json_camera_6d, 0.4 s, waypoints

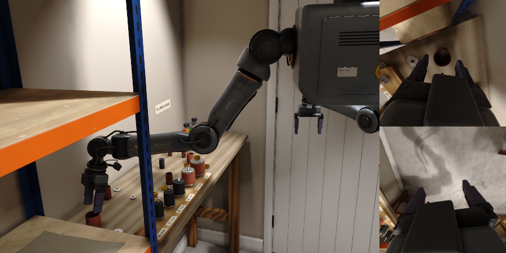R 549 21 1625, 4 96 28, 99 0 -14, 94. L -338 274 1216, -14 98 13, -62 -19 76, 68. Base. Camera 668, -4 -96 -27
{"right": {"position": [0.549, 0.021, 1.625], "rotation": [0.133, -0.278, 0.951, 0.990, 0.003, -0.138], "gripper": 0.094}, "left": {"position": [-0.338, 0.274, 1.216], "rotation": [-0.767, -0.029, -0.640, -0.625, -0.190, 0.757], "gripper": 0.068}, "base": [0.000, 0.000, 0.000]}

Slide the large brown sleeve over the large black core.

{"right": {"position": [0.550, 0.021, 1.625], "rotation": [0.133, -0.277, 0.951, 0.990, 0.002, -0.138], "gripper": 0.094}, "left": {"position": [-0.342, 0.275, 1.213], "rotation": [-0.759, -0.032, -0.650, -0.634, -0.191, 0.750], "gripper": 0.069}, "base": [0.000, 0.000, 0.000]}
